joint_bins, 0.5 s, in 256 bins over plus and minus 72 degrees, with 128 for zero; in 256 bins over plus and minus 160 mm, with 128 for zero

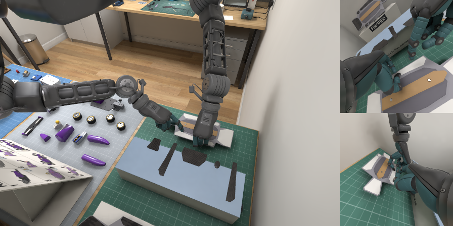R joints -31 16 -42 113 -56 -54 70, 278 -70 901, 21 -1 -98, 97 -10 21, 0, tips 33 78 94, 29 110 121, 5 40 64, -10 38 59. L joints 53 18 -101 76 78 -30 -33, 409 -60 876, 1 2 -100, -3 100 2, 6, tips 18 -30 106, 19 -59 106, 6 -43 71, -10 -41 62. Torso joints 731. Base. Camera 468 -461 1470, -27 62 -74, 92 38 -2

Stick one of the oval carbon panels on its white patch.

128 128 128 128 128 128 128 0 128 128 128 128 128 128 128 128 128 128 128 128 128 129 128 129 128 128 128 0 128 125 128 128 130 128 128 128 127 128 128 128 128 128 128 128
